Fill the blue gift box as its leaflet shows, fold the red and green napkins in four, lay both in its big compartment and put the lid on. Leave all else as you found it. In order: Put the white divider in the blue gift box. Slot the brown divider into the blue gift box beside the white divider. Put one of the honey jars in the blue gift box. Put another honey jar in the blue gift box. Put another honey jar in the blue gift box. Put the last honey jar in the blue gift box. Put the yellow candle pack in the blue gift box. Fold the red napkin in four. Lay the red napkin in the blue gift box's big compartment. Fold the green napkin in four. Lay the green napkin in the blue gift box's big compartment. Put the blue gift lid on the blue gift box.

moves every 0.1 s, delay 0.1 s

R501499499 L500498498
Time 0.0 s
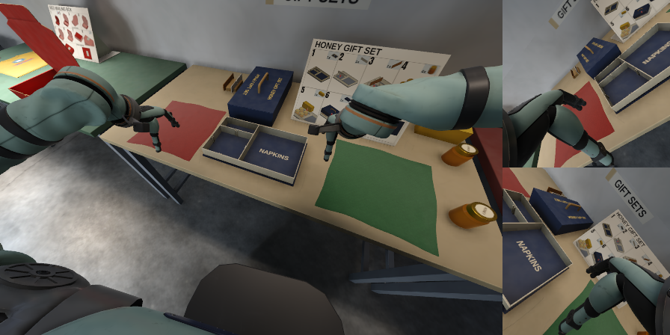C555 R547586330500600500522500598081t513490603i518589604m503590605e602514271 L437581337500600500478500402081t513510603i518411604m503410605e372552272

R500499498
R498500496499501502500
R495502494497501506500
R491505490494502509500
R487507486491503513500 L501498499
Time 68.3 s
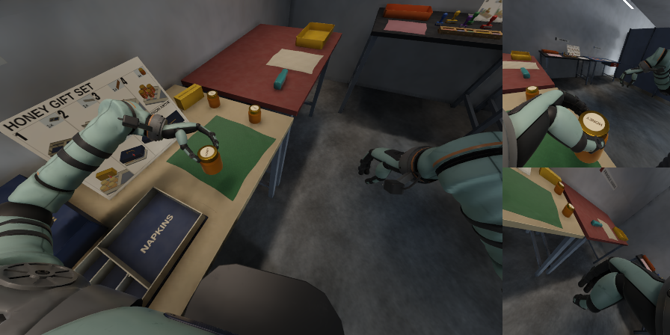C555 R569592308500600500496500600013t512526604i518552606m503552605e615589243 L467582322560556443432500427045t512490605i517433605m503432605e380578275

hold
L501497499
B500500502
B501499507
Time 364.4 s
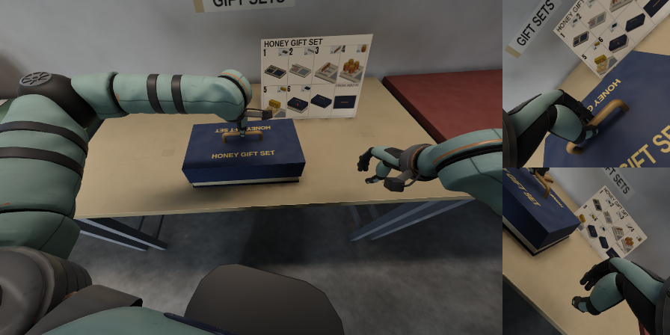C555 R569592309499600500496500600022t513522604i518557605m503556605e626570241 L489591349502600497507497400006t513472604i518454606m502453605e416539314

L499505497502500500500
L500505497502500500500
L500505498
L500505499
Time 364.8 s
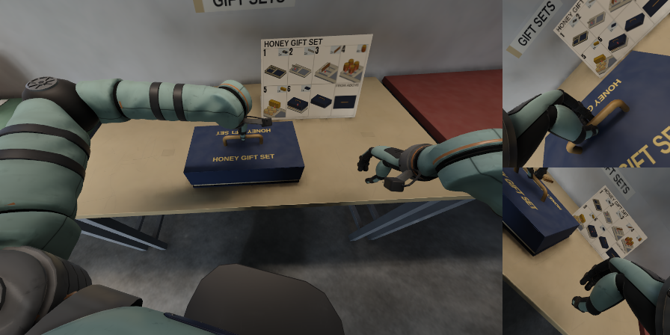C555 R569592309499600500496500600022t513522604i518557605m503556605e626570241 L489594349502600500507500400006t513472604i518454606m503452605e415541314

L499505498
L499504498
L499501499
hold
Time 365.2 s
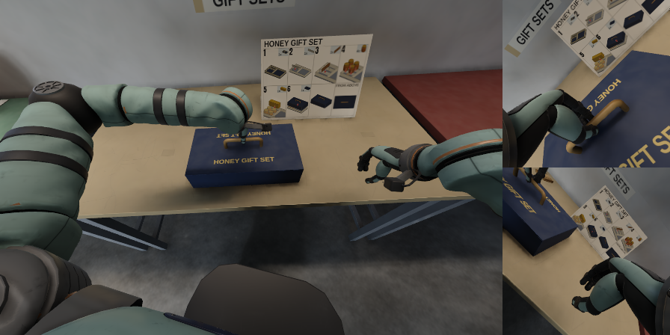C555 R569592309499600500496500600022t513522604i518557605m503556605e626570241 L489597348502600501507500400006t513472604i518454606m504452605e416543314

hold
L499498499
hold
hold
hold
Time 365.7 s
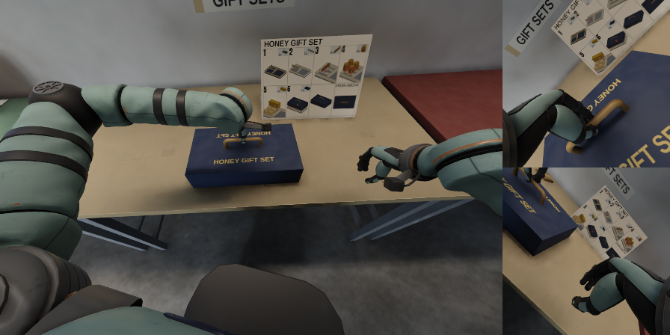C555 R569592309499600500496500600022t513522604i518557605m503556605e625570241 L489597348502600500507500400006t513472604i518454606m504452605e415543314

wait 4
Lt503474488i498519490m500507497
L500499499t501487496i499509497m500503499
L500500499t500501500i499500500m501500500
Li499499500m500499500
Lt500501500i500499500m500498500
Lt500501500i500498500m500497500
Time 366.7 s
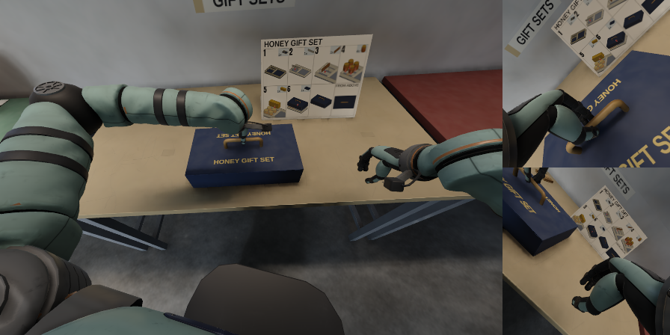C555 R569592309499600500496500600022t513522604i518557605m503556605e626570241 L489597349502600500507500400010t513474605i517452606m504451605e416543314

Lt500503500i500497500m500496500
Lt500509500i500488500m500491500
Lt500513500i500486499m500487500
Li500486499m500488500
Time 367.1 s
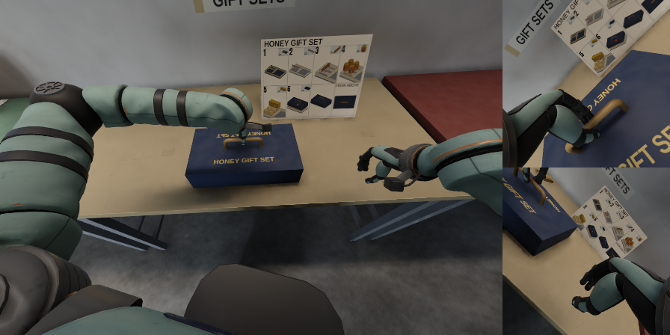C555 R569592309499600500496500600022t513522604i518557605m503556605e626570241 L489597348502600500507500400022t512479605i518445606m504445605e416543314

Lt500506500m500492500
hold
hold
hold
hold
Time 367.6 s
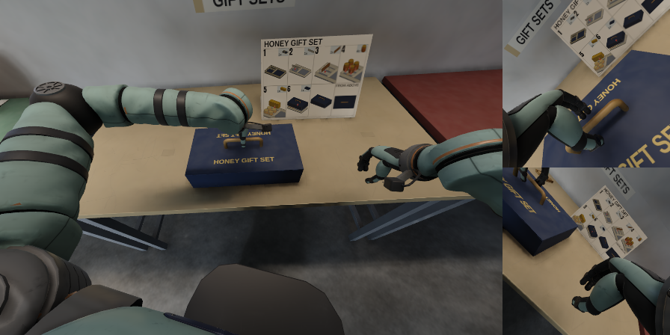C555 R569592309499600500496500600022t513522604i518557605m503556605e626570241 L489597348502600500507500400041t512488605i518434605m504434605e416543314

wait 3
L500497499
L500491499
L499482499
L497474498
L494470497
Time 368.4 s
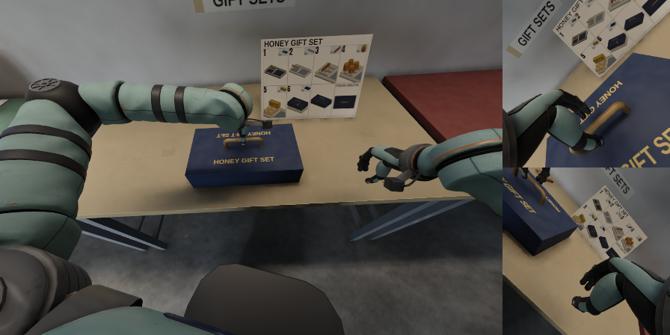C555 R569592309499600500496500600022t513522604i518557605m503556605e626570241 L489594348502600500507500400041t512488605i518434605m504434605e415541314

L484471492
L470475486
L462479482
L460481482
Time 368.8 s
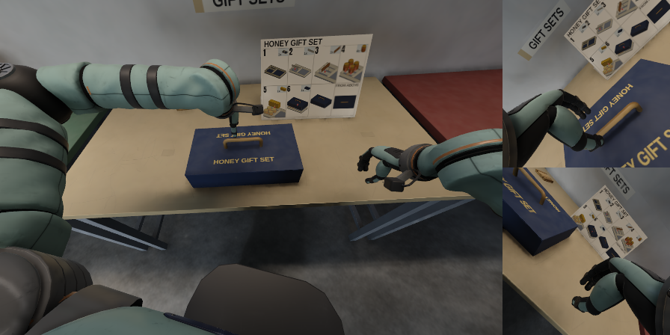C555 R568592309499600500496500600022t513522604i518557605m503556605e625570241 L482582345502600501507501400041t512488605i518434605m504434605e408533310

L466484484
L475488488
L486492493500500501500
L495497497
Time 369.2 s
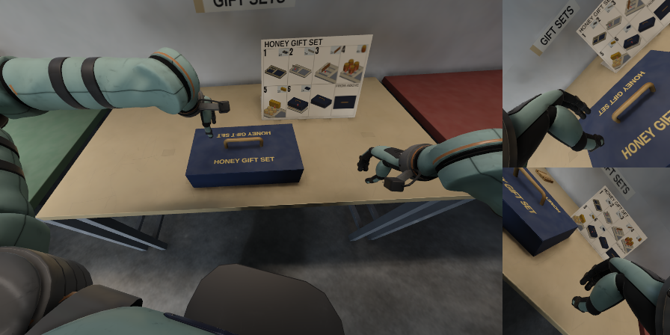C555 R569592309500600500496500600022t513522604i518557605m503556605e626570241 L468576339502600501507501400041t512488605i518434605m504434605e395529300

L499499499
hold
hold
hold
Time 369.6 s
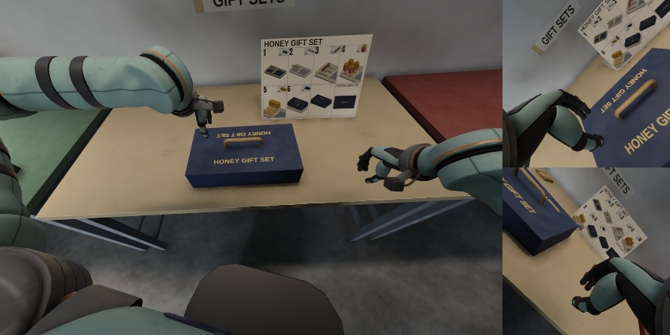C555 R569592309499600500496500600022t513522604i518557605m503556605e626570241 L466575338502600501507501400041t512488605i518434605m504434605e393528298

hold
hold
hold
hold
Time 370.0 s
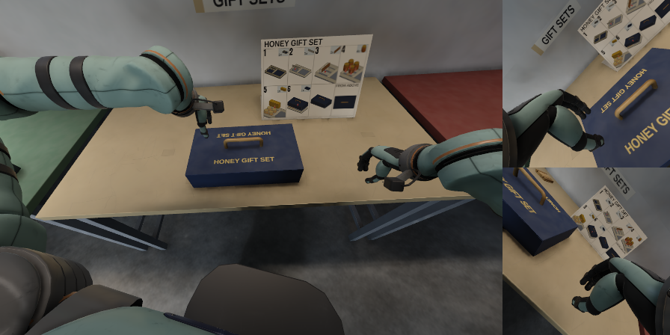C555 R569592309500600500496500600022t513522604i518557605m503556605e626570241 L466575338502600501507501400041t512488605i518434605m504434605e393528299

hold
hold
hold
hold
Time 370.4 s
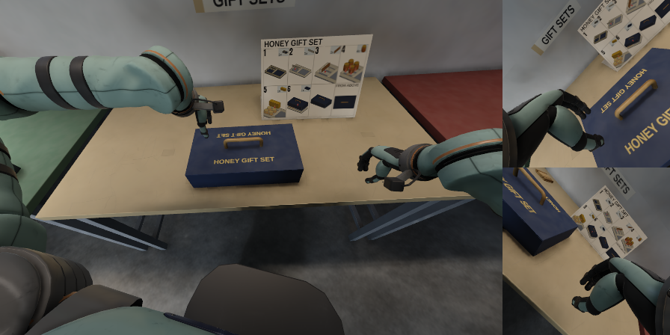C555 R569592309500600500496500600022t513522604i518557605m503556605e626570241 L466575338502600501507501400041t512488605i518434605m504434605e393528299

done
